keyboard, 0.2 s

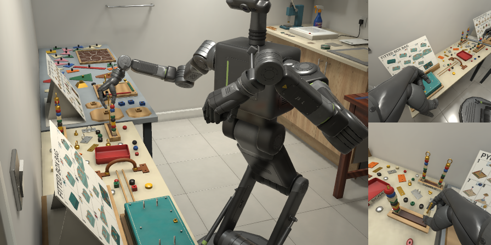R -351 705 1774, 14 92 -37, -95 1 -31, 6, tips 15 31 124, 16 59 125, 7 45 63, -10 42 56, -22 42 51. L 104 451 1041, 0 92 39, 100 -2 6, 29, tips 15 -16 124, 15 -78 125, 6 -44 74, -10 -41 66, -22 -39 59. Base. Camera 826, 0 41 91, 100 -1 0

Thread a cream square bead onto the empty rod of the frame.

R> f34 x6
